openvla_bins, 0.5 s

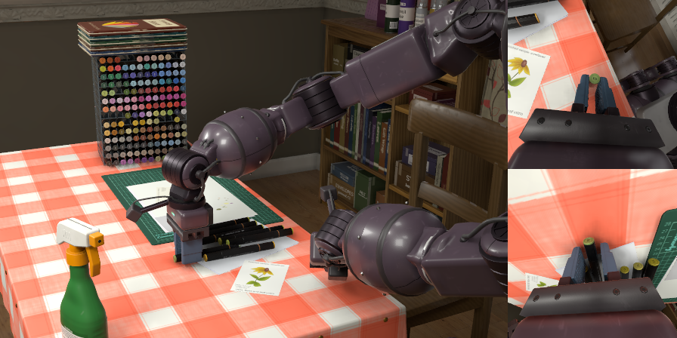R -128 163 1339, -1 94 34, -42 -31 85, 28. L 148 167 1251, 5 35 94, 100 3 -6, 14. Camera 622, 1 -94 -34

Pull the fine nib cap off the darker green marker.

128 128 128 128 128 128 75 128 143 133 128 128 128 1
